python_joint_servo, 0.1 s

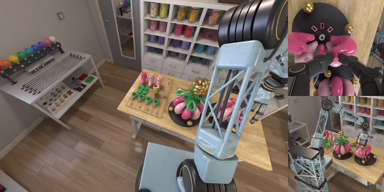R joints -11 36 -61 111 33 59 124, 526 -337 233, -9 1 -100, -98 15 9, 5, tips 0 -16 175, 30 94 176, 0 12 178, -30 101 174. Torso joints 635. Base. Camera 14 220 848, 59 14 -79, 22 -97 0
arm.servo_j([-0.193, 0.632, -1.066, 1.930, 0.581, 1.035, 2.156])
arm.gripper.move(0.005)
arm.move_thumb(0.000, -0.016, 0.175)
arm.move_index(0.030, 0.094, 0.176)
arm.move_middle(0.000, 0.012, 0.178)
arm.move_ring(-0.030, 0.101, 0.174)
torso.move(0.635)
base.move(0.000, 0.000, 0.000)

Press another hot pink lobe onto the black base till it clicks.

arm.servo_j([-0.191, 0.652, -1.057, 1.925, 0.603, 1.024, 2.178])
arm.gripper.move(0.000)
arm.move_thumb(0.000, 0.001, 0.167)
arm.move_middle(0.000, -0.016, 0.164)
arm.move_ring(-0.030, 0.107, 0.170)
